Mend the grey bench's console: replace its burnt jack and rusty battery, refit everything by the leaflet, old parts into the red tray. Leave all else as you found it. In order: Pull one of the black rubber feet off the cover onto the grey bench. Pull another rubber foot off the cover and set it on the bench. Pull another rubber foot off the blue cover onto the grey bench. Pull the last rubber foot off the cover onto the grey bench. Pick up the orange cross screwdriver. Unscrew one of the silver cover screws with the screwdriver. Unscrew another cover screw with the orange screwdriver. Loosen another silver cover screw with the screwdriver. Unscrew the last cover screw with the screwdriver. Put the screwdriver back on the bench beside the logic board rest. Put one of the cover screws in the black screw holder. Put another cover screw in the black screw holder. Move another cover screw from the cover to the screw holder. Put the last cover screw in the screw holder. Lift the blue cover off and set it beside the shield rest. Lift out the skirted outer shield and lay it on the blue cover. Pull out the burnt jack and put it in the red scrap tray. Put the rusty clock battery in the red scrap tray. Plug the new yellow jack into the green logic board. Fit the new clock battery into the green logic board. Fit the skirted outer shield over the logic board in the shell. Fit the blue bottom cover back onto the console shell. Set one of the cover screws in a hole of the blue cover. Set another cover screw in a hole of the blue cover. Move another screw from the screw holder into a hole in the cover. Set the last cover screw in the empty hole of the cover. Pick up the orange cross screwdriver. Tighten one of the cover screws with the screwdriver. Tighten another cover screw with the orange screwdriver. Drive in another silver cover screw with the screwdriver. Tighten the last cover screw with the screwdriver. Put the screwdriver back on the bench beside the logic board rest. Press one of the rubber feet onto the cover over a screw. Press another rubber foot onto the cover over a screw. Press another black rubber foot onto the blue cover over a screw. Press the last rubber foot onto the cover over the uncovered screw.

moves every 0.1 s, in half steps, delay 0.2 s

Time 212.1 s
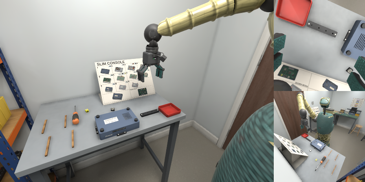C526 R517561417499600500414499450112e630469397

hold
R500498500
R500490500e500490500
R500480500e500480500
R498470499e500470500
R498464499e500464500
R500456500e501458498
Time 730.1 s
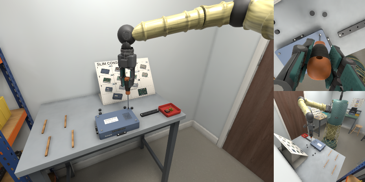C526 R486563407498600500587502451030e604482401

R499508502501552498500
hold
hold
R502498501500480500500
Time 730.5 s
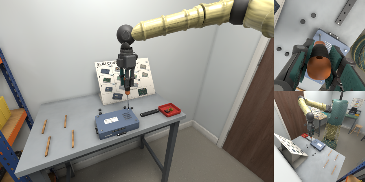C526 R485563407498600500561501420030e603480401

R503490499500456500500
R503488499500430500500
R502492496500408500500
R501498498501398498500e503514504
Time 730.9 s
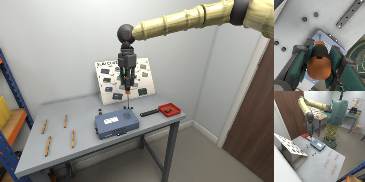C526 R486561407498600500582502443030e605481401

R503500499501394498500
R502500501498394499500
R502498501498396499500
R502498501500396500500e503516504
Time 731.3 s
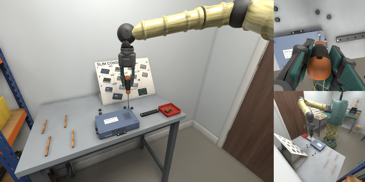C526 R487561407499600499599501516030e605483402

R502500501500396500500
R502500501500396500500
R499498502498394499500
R499498502498396499500
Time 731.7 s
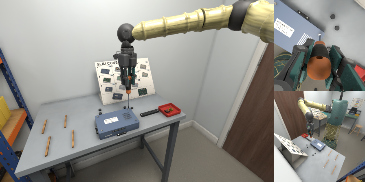C526 R487561408500600499559501581030e605486402

R499500502500396500500e498514504
R499500502500396500500
R499498502500394500500
R497498501500394500500
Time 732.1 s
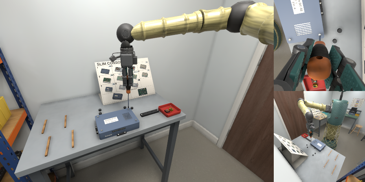C526 R487561409501600499485501599030e605488403

R496498498500396500500e499510502
R496498498500396500500
R496500500498394499500
R496498500498396499500
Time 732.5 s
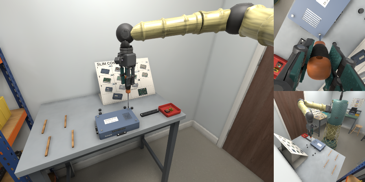C526 R486561409501600500426501567030e604489403

R496498498500396500500e501512503
R497498496500394500500
R497502496500396500500
R497502496500396500500
